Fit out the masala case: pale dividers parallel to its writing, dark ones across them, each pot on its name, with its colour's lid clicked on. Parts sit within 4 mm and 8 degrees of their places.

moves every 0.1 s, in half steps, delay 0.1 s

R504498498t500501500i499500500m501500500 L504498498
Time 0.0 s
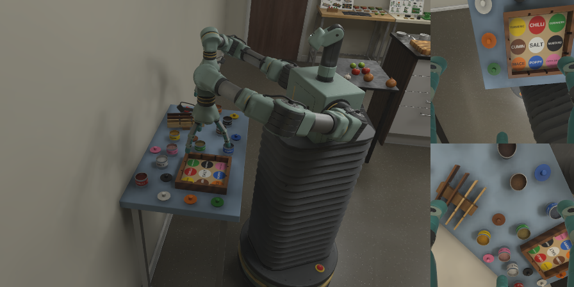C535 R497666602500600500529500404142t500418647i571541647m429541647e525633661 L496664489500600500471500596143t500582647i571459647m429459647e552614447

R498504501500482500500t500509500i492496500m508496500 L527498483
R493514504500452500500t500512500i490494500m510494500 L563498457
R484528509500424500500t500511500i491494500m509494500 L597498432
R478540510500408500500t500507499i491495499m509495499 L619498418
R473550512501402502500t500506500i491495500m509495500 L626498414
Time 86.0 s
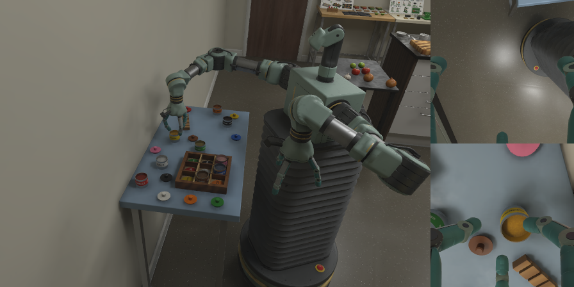C535 R460711583500600500460500592061t500462646i533519646m467519646e507641634 L563664442500600500471500596143t500582647i571459647m429459647e620625406

hold
hold
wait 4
R502496499
hold
hold
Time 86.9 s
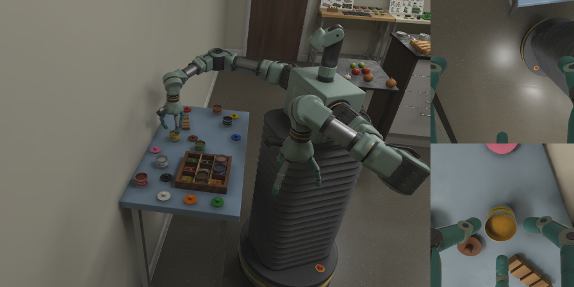C535 R456711586500600500463500593061t500462646i533519646m467519646e507641634 L563664442500600500471500596143t500582647i571459647m429459647e620625406

hold
R504516498
R505532497499500498500
R505542497
R504538500
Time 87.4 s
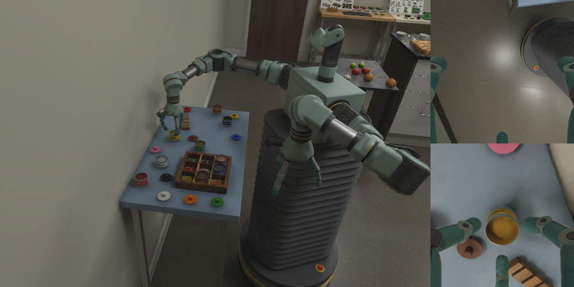C535 R457714585500600500463500593061t500462646i533519646m467519646e507642634 L563664442500600500471500596143t500582647i571459647m429459647e620625406

R503526501
hold
hold
hold
hold
Rt500504500i496498500m504498500
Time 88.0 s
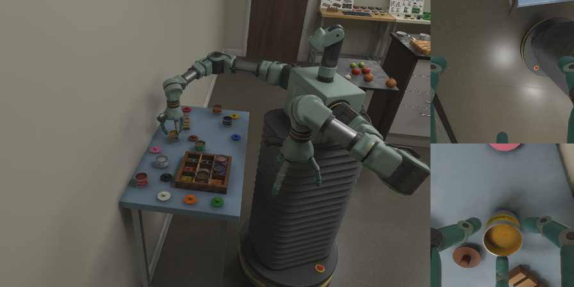C535 R457719585500600500463500593061t500462646i533519646m467519646e507645634 L563664442500600500471500596143t500582647i571459647m429459647e620625406

hold
Rt500504500i496498500m504498500
Rt500504500i496498500m504498500
Rt500504500i496498500m504498500
Rt500501500i499500500m501499500
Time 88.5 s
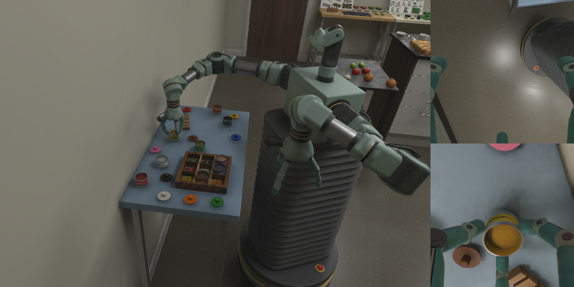C535 R457719585500600500463500593049t500468646i528516646m472517646e507645634 L563664442500600500471500596143t500582647i571459647m429459647e620625406

Rt500506498i491495497m509495497
Rt500516495i479488491m521488491
Rt500523490i471483484m530483484
Rt500521491i473484485m527485485
R504484498t500519492i475486487m525486487
R503460494t500517493i476487489m523487489
R510440472t500516494i477487489m522488490
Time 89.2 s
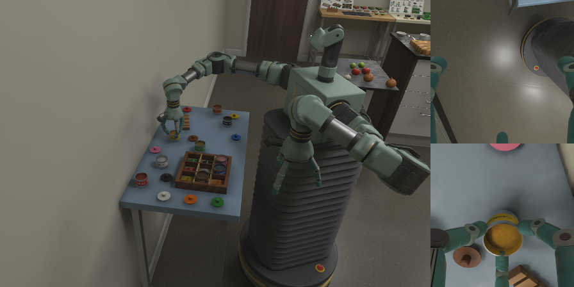C535 R457718585501600500463500593044t500470645i526515646m474515646e507645634 L563664442500600500471500596143t500582647i571459647m429459647e620625406

R519436438i478487490m521489490
R529446402i478488490
R536460376t500515494m521489491
R539472365500502500500
R539480361e477500403
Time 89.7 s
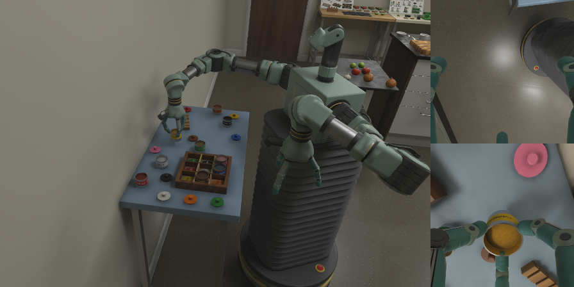C535 R461708570500600500463500593044t500470646i526515646m474515646e504640627 L563664442500600500471500596143t500582647i571459647m429459647e620625406

R541482362e479504398
R541484362
R541482362
R541484362
R541486362
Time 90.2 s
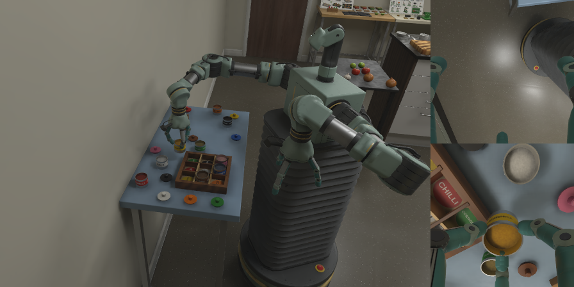C535 R468705543500600500463500593044t500470646i526515646m474515646e500639608 L563664442500600500471500596143t500582647i571459647m429459647e620625406

R541486362498500501500
R541484365
R538484373
R535486388
R529488410
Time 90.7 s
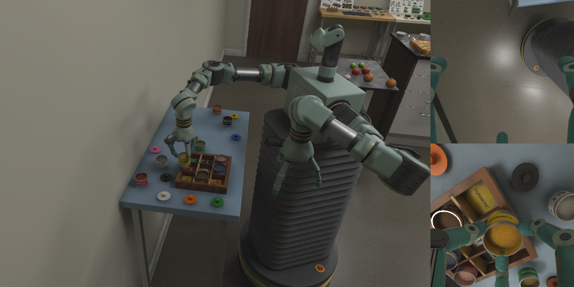C535 R475703516500600500463500593044t500470646i526515646m474515646e501638584 L563664441500600500471500596143t500582647i571459647m429459647e620625406

R521490438i479488490m521490491
R511494467
hold
hold
hold
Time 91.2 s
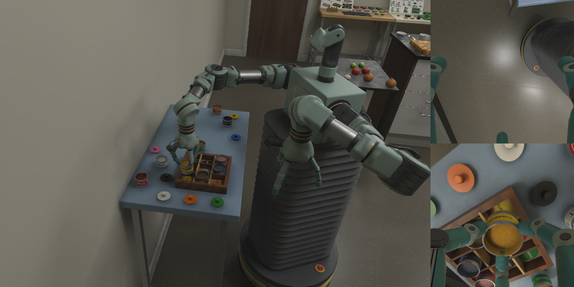C535 R478702506500600500464500593044t500470645i526515646m474515646e504638572 L563664442500600500471500596143t500582647i571459647m429459647e620625406

hold
hold
hold
R502496504
R503496505
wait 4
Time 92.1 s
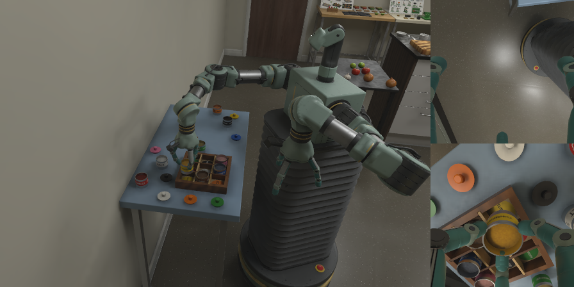C535 R478702506500600500463500593044t500470645i526515646m474515646e504638572 L563664442500600500471500596143t500582647i571459647m429459647e620625406

R503518505
R505540509
R505564509
R504570507
R502560504
R504544503
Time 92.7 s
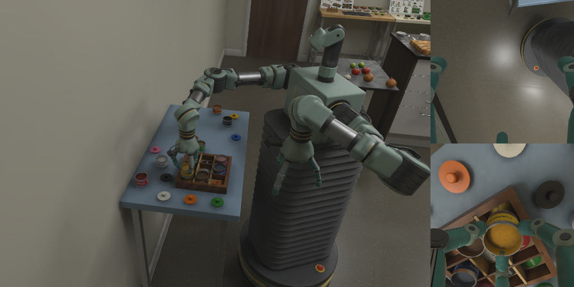C535 R478710507500600500464500593044t500470645i526515646m474515646e504643573 L563664442500600500471500596143t500582647i571459647m429459647e620625406

R504524503
hold
R502502504
hold
hold
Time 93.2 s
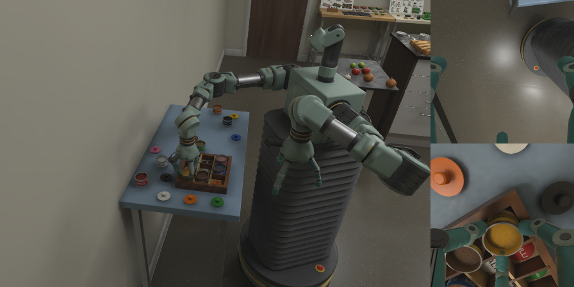C535 R479716507500600500463500593044t500470645i527515646m474515646e504647573 L563664442500600500471500596143t500582647i571459647m429459647e620625406

Rt500508497i489493496m511495496
R501496502t500501500i499500500m501500500
Rt500499500i501501500m499501500
R502490504t500498500i502501500m498501500
R502472508t500496500i503501500m497502500
R505450518500502500500t500494500i504502500m495503500
R511444551500508500500i504503500e487472552
R521450589500512500500e481474595
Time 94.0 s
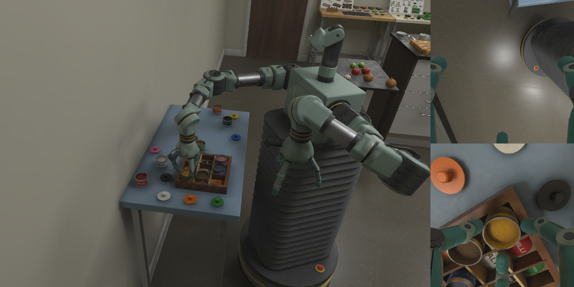C535 R479712508500600500464500593056t500464646i531517646m469518646e503645574 L563664441500600500471500596143t500582647i571459647m429459647e620625406

R525470623500516500500e478488628
R529482641500518500500e483496641
R530494648500518500500t500499501
R532500648502518499500
R532502648502518499500
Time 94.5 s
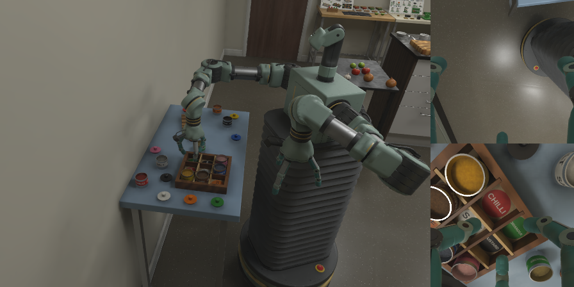C535 R483707531499600499474500597061t500461646i533519646m467519646e500642597 L563664442500600500471500596143t500582647i571459647m429459647e620625406

R532502648501520497500
R532504648499520498500
R532504648499520498500
R532504648500518500500
R532504648502518499500
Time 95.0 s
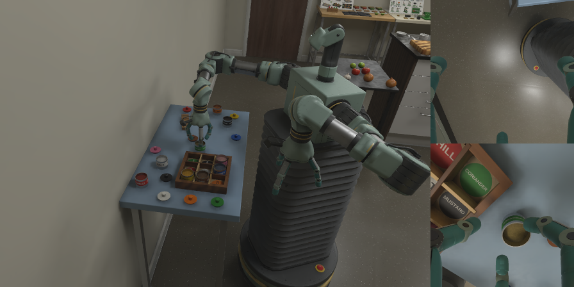C535 R489708559500600499487501599061t500461647i533519646m467519646e504642626 L563664442500600500471500596143t500582647i571459647m429459647e620625406

R532502648502518499500
R532504648502520499500
R532504648502520499500
R532504648500520500500
R532502648500518500500
